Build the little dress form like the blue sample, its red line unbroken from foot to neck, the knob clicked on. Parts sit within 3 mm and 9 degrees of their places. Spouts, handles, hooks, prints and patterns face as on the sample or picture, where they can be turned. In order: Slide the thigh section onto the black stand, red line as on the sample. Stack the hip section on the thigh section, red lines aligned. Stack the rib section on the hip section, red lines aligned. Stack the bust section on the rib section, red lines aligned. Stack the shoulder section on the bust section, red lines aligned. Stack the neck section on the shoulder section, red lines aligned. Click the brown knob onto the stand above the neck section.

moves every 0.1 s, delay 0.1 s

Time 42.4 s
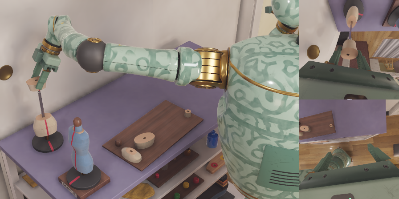C537 R603713602470592524561500579110e690650573 L403723568456587477548501412046e462663519

L501507503
L501507501
L500508499501500500500
L500508499
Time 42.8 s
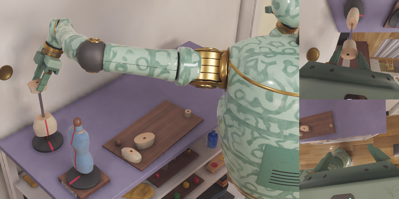C537 R603713602470592524561500579110e690650573 L403727569455587477548501412045e462664520

L500507500
L501506500
hold
hold
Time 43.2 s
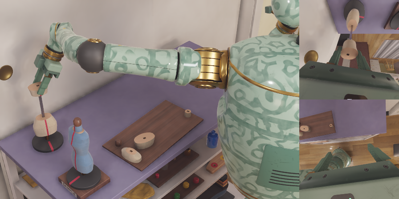C537 R603713602470592524561500579110e690650573 L404729569456587477548501412045e462665520

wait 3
L500499499
hold
hold
L500504499
L500511499
L500522499
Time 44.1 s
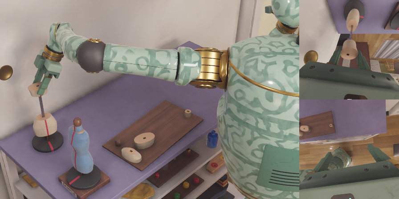C537 R603713602470592524561500579110e690650573 L403731569455587477548502412045e462665520

L500530499
L500536499
L500537499
L500535499
